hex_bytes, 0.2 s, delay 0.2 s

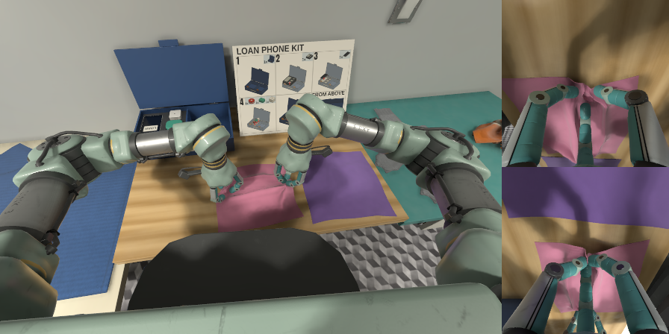R 109 509 333, -5 100 -1, -36 -3 -93, 0, tips 0 -4 147, 10 7 147, -4 4 148. L -79 532 304, 5 100 1, -62 3 78, 26, tips 0 23 145, 17 -10 144, -17 -10 144. Base. Head -4 53. Camera 547, 0 80 60, 100 0 0

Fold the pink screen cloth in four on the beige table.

800800800800800800A04800800800800800800800800800800800800800800800A2080081B80681D7EE804800800800800800800800800
